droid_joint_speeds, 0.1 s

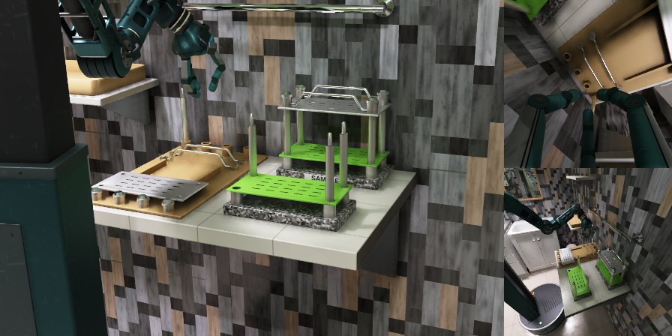R joints 3 31 85 -42 -89 -112, 600 -113 193, 22 -8 -97, -21 97 -13, 32, tips 0 -24 152, 21 12 152, -21 12 152. Torso joints 766. Base. Camera -945 -521 525, 93 18 -32, 18 -98 -3

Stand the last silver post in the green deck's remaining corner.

[-0.33, 0.41, -0.85, -0.13, 0.17, 0.55, 0.78, 0.000, 0.000, 0.000, 0.000, 0.000, 0.000, 0.000, 0.000, 0.000, 0.000, 0.000, 0.000, 0.00]
